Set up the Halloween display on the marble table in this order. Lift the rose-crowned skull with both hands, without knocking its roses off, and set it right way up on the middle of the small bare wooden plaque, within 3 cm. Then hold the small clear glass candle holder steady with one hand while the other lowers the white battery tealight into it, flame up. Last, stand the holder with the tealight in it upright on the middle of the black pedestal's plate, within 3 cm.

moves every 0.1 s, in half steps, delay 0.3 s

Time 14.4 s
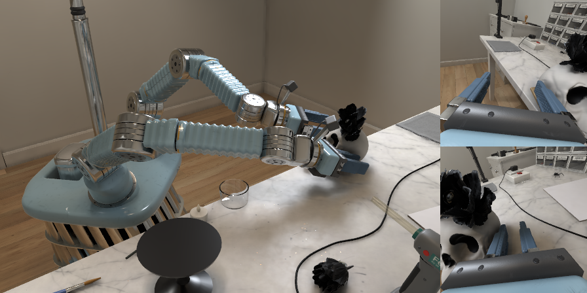C529 R581630452590537523525500403028e449607453 L574628499597526500501500400094e472599563

R441434474483492522500 L428446506507524518500
R425434475478490527500 L421450490507532521500
R416450473477488528500 L424464473505534520500
R406466469478486529500 L424480457505534517500
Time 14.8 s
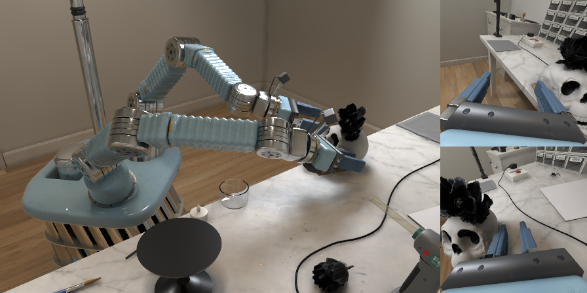C529 R575624447586545524528497404028e447604454 L566623502595531495494502400094e468591570

R397474466480484531500 L419486445504536513500
R392484466481484529500 L417494438503538511500
R390490467483484528500 L419498437501538510500
R390494467483484528500 L419502431498540507500
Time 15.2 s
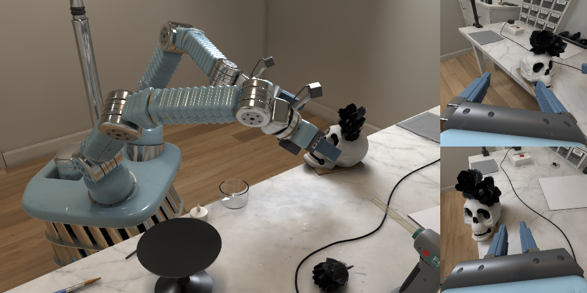C529 R554614440571567522540488409028e441595458 L548617494585544471466504406094e462581582

R390498467484482529500 L418502427497540506500
R390500467485482528500e475494494 L419506425494538503500
R389504466485482528500e473494493 L419508422494538500500
R387510467488482528500 L421508418492538497500
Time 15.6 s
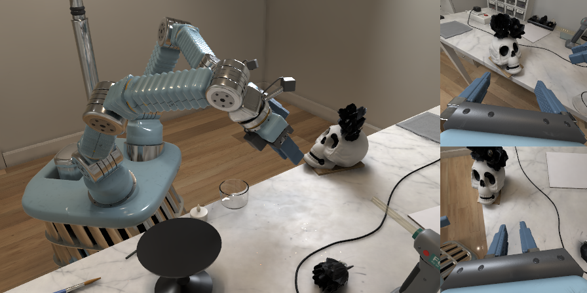C529 R534612434557580521551486415028e435591459 L533617481573548452444502417094e461580584

R389512469490480530500 L422510417490538496500
R390516467490480530500 L423514415490536493500
R396520470490482527500 L428512417489534491500
R408520475493484524500 L439510428487528493500
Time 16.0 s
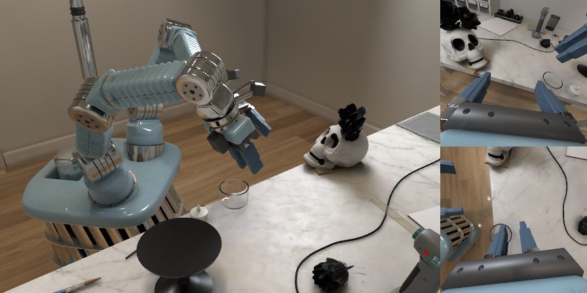C529 R511614426537591519563490423028e428589459 L516619464557545432423499436094e461581581

R430514482496488518500 L454508447489520494500e500516469
R456508489497492511500 L474504467493512496500
R477504497498496507500 L487500484497506497500
R490500498499498504500 L494498494499504499500
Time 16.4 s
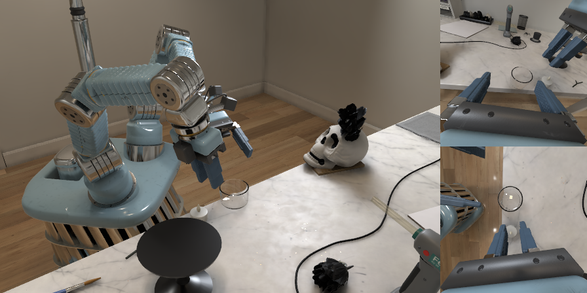C529 R491618420518597516573498432028e422586459 L502622448542537417411499454094e460584574

hold
L500496503
hold
R499500504 L499498501
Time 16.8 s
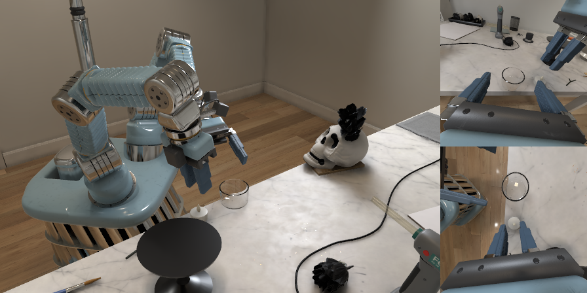C529 R486619419514598516575500434028e420585460 L500623444539535415409500459094e460586571

R497510503 L504510490
R496524501 L510522476
R496540501 L516532462
R496548501 L518536455499500499500
R496542501 L515530458
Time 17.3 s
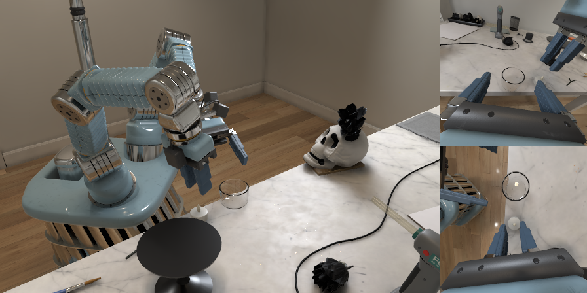C529 R486621419513598516575500434028e419585460 L500625442539535415409500458094e461588568

R497530503 L512520466
R497518503 L510510479
R499510501 L507506487
R499504501 L503500494
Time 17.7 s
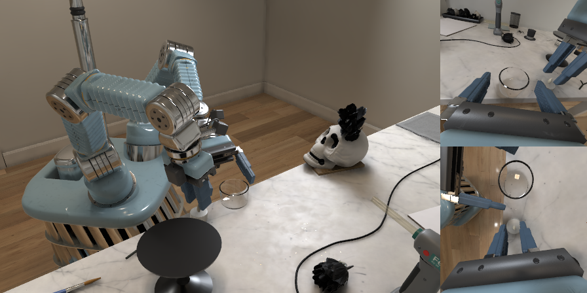C529 R486630419513598516575500434028e417584461 L504632434539534415409500458094e463594561

L500498497
hold
R500496503
hold
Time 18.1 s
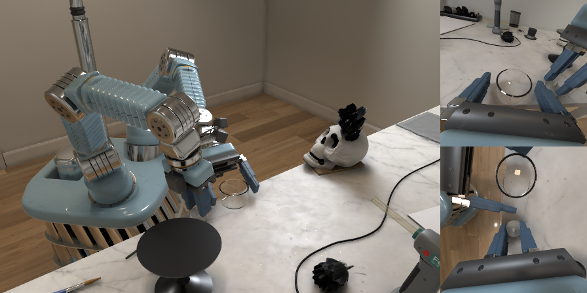C529 R486634419513598516575500434028e416583461 L505634430539534415409500458094e463598557

hold
R499496501500500500480 L499496504500500500466
hold
hold
hold
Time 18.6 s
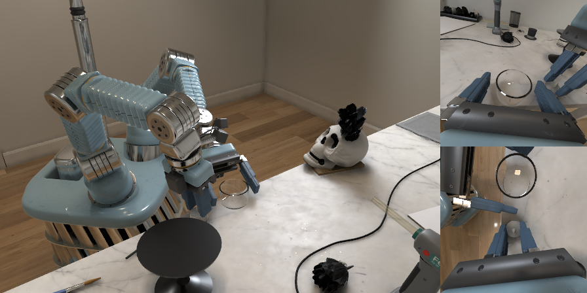C529 R486634419513598516575500434027e416583461 L505634430539534415409500458094e463598556

hold
R499496501500500500497
hold
R500486503
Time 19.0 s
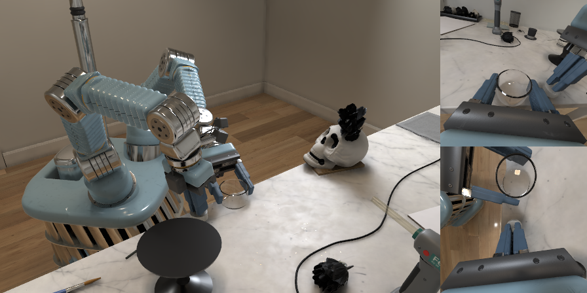C529 R486634419513598516575500434008e416583461 L505634430539534415409500459065e463598557

R500472503
R499452504
R501436504
R513432513
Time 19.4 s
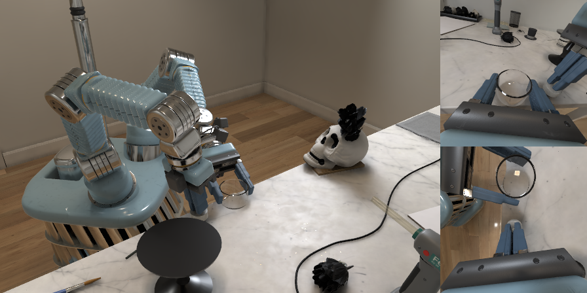C529 R486632419513598516575500434007e417584461 L505634430539534415409500459065e463598557

R527442522
R541464533
R550484540
R556494543e534514495
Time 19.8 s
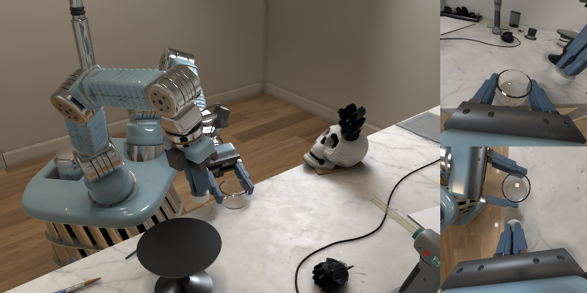C529 R489619421513598516575500434007e421585460 L505634430539534415409500458065e463598557

R555498542e534514495
R543506533e524510499
R531516526e511506500
R515526516e499502499
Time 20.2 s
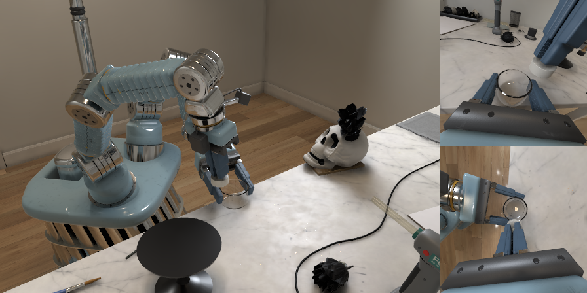C529 R499617428513598516575501434007e427587460 L506634430539534415409500458065e463598557

R504530507
R500534503
R499536501
R499532501
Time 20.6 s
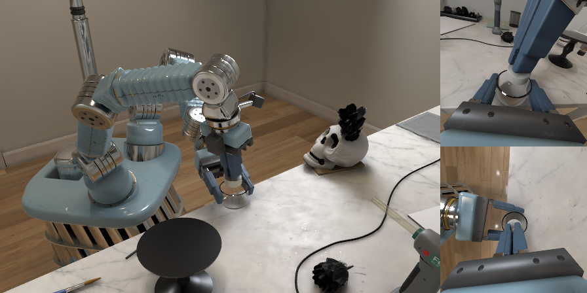C529 R505623433513598516575501434007e429587460 L506634430539534415409500458065e463598557

R499526501
R499518501
R499510501
R499504501
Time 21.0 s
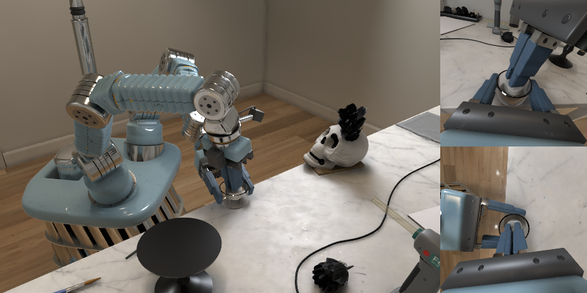C529 R505630433513598516575500434007e427587460 L506634430539534415409500458065e463598557

hold
hold
hold
R500496503499500499511
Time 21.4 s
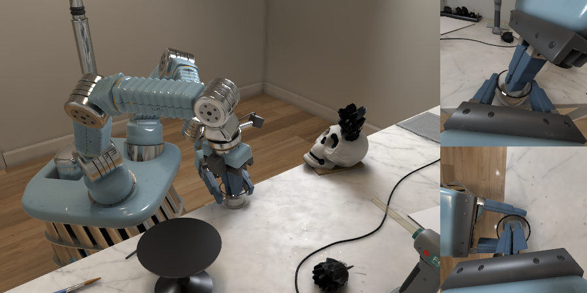C529 R505633432513598516575500434007e426587460 L506634430539534415409500458065e463598557

hold
hold
hold
R499490501
R499478501
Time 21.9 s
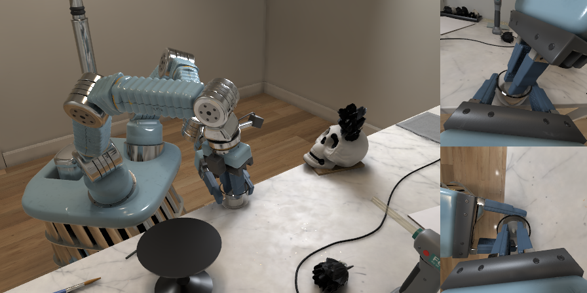C529 R505633433514598515575500434018e426586460 L505634430539534415409500458065e463598557

R497468503
R497458503
R499462501
R500474503
R500486503
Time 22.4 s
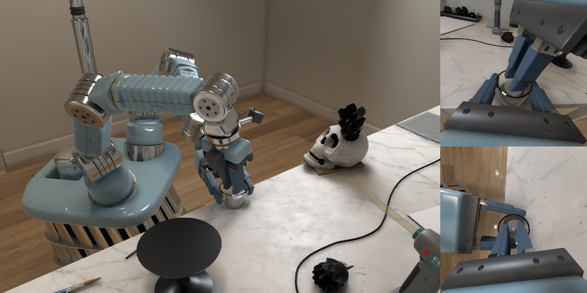C529 R505629433514598515575500434018e426586460 L505634430539534415409500458065e463598557

R499492501
hold
hold
hold
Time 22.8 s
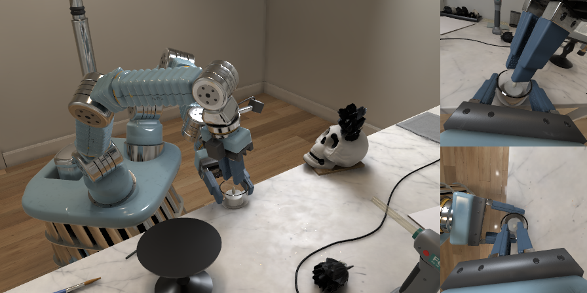C529 R505624433514598515575500434018e428587461 L505634430539534415409500458065e463598557

R500492503500508497540 L499498501500500500519
R501486501499518493540
R499482501499528490540
R497480500499534487540 L497494506
R494482500499536484530 L493488515
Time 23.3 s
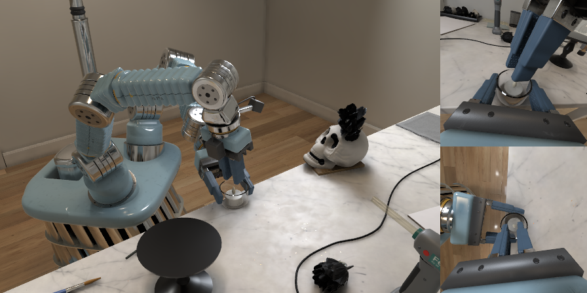C529 R505623433516598515573499431032e427586461 L506634430539534415409500458072e463598556

R491484503500536483500 L485482528
R489486503502536484500 L478470546
R487490504503536483500 L472460560
R484496504504536482500 L469452569
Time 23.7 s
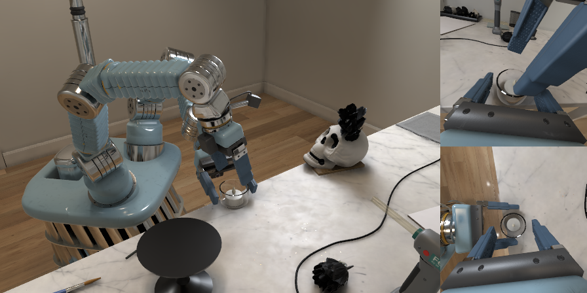C529 R505621432526596510557493418083e421582465 L505633431539534415409500458084e463597557

R480498505506534483500 L468452567
R482502504506534483500 L469450566
R483504505507532482500 L471450562
R487510504509532480500 L474458551
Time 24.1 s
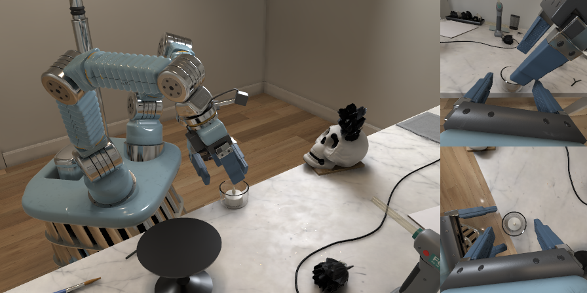C529 R502620433540592503532490406084e411576472 L500626442539534414409500458084e461587569

R493518501509532480500 L480468536500500500500
R510536499510530482500 L490482521
R527550496509524483500
R533550496507516487500
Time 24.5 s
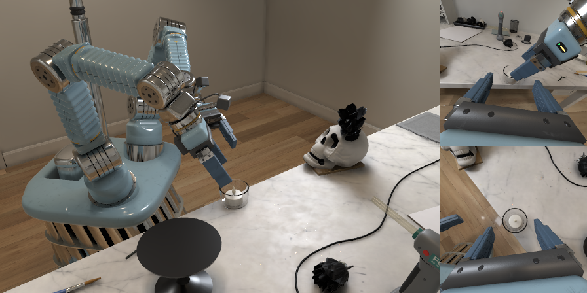C529 R499621433551586497507493400084e403572481 L494616454539534414409500458084e456579581

R528540498504508493500
R520526500500504497500
R513516502
R507506502
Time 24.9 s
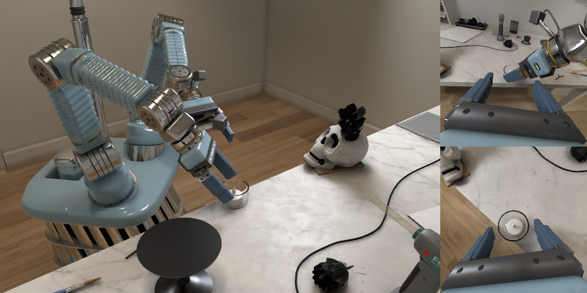C529 R503631432560579492488500401084e402572481 L493615457539534415409500458084e455577584

R504502501
hold
hold
hold
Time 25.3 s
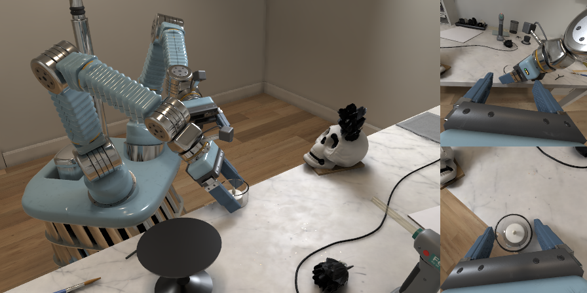C529 R507636432561579492486500401084e404573479 L493614457539534415409500458084e455577584

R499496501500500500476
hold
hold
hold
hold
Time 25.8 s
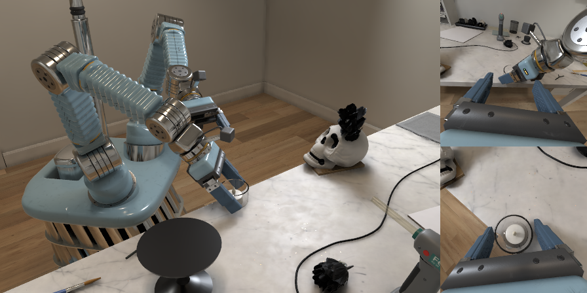C529 R507636432561579492486500401077e405573478 L493614457539534415409500458084e455577584

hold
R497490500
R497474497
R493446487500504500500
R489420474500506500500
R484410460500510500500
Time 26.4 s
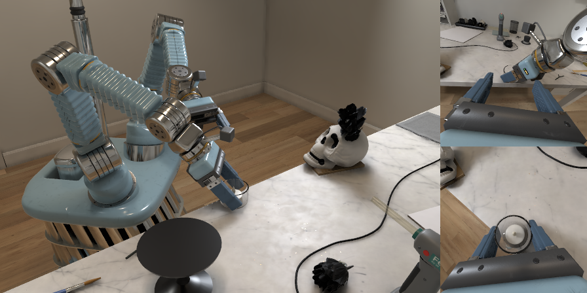C529 R507636432561579492486500401065e405573478 L493615457539534415409500458084e455577584

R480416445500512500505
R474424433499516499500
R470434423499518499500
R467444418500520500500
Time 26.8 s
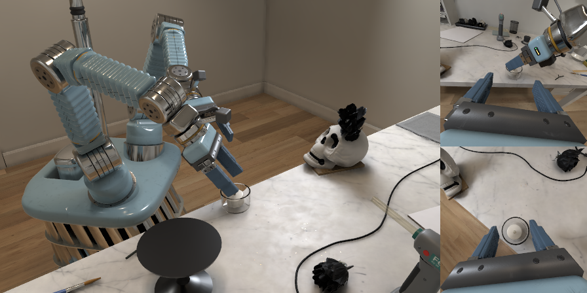C529 R505622426560579489482500402066e404573479 L493614457539534415409500458084e455577584

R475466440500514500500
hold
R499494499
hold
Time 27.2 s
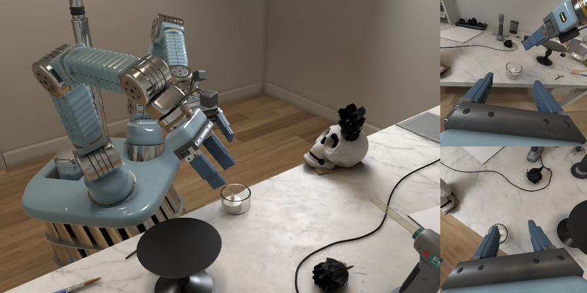C529 R499608410559579482470501405061e406574475 L493614457539534415409500458084e455577584

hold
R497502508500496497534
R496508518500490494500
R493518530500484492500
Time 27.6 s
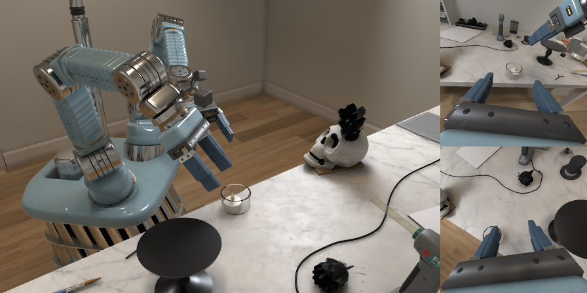C529 R498607407558579480467501405061e407575474 L493614457539534415409500458084e455577584

R494528540500478489500
R495538549499472484500
R495544555499470482500
R496550557499468479500
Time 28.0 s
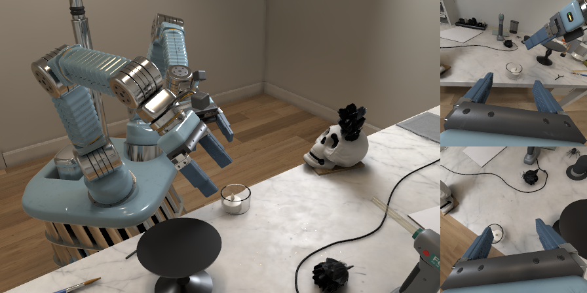C529 R497609410562577484474502404094e405574476 L493614457539534415409500458084e455577584

R505552554496470479500
R523556541496474482500
R542556529496482484500
R546550516499488490500
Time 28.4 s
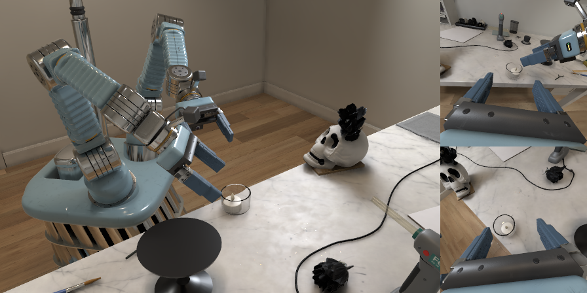C529 R497619421573568498495503400094e400572482 L493614457539534415409500458084e455577584

R539534509
R528520506499498499500
R517510506
R508502503
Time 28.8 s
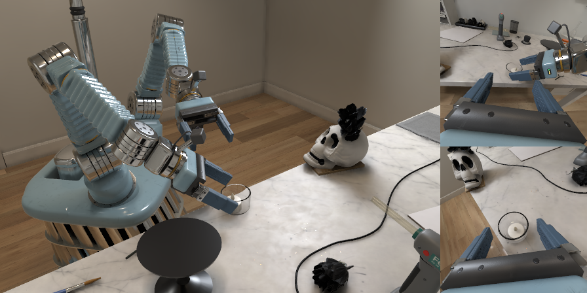C529 R504631427580559508509500400094e403573477 L493615457539534415409500458084e455577584

R504498501
hold
hold
hold
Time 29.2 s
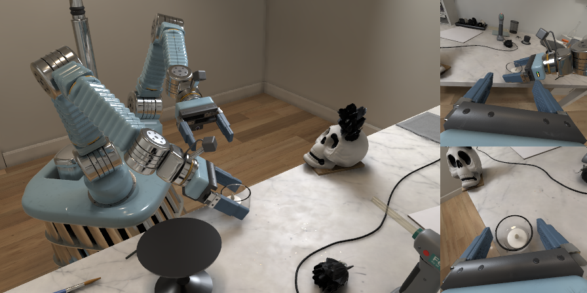C529 R509635428580559508510500401094e405575475 L493614457539534415409500458084e455577584

R499496501500500500466
hold
hold
hold
